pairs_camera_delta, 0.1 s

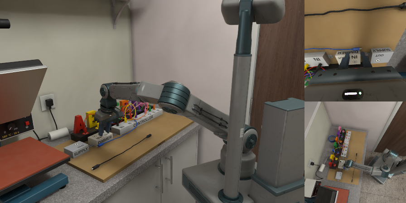R -235 148 1153, -20 88 43, -58 25 -77, 36. Base. Camera 568, -2 -96 -29

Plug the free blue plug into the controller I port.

position x=-11 y=+15 z=+7 rotation rx=-0.6 ry=+0.2 rz=+0.1 | base forward=+0 left=+0 turn_left=+0.0
